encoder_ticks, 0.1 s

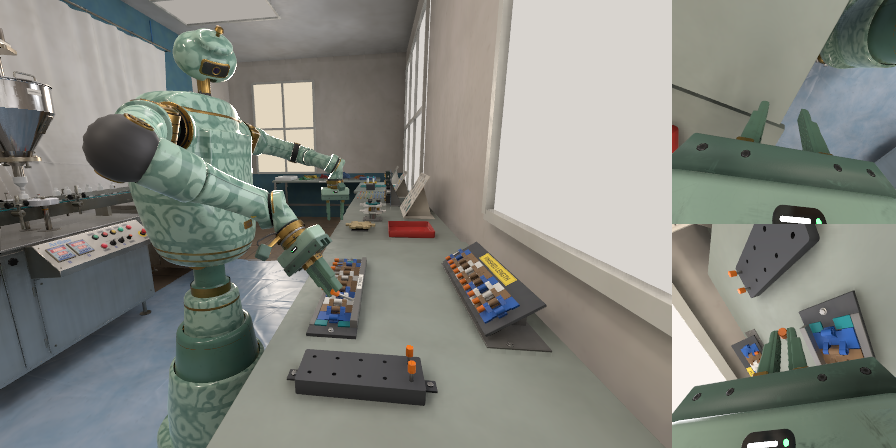R joints 77 63 -108 123 42 -85 38, 464 -330 104, 65 -24 -73, -69 24 -69, 11. L joints 68 71 -80 118 105 -97 -1, 376 339 119, -1 0 -100, -98 -21 0, 42. Torso joints 404. Base. Camera 555 -914 365, -14 97 -21, 99 14 -2
2926,2769,815,3448,2521,1084,2475,11,2817,2853,1135,3385,3238,945,2032,42,404,0,0,2048

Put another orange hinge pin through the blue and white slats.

2836,2747,859,3507,2472,1031,2791,0,2817,2853,1135,3385,3237,946,2032,42,405,0,0,2048
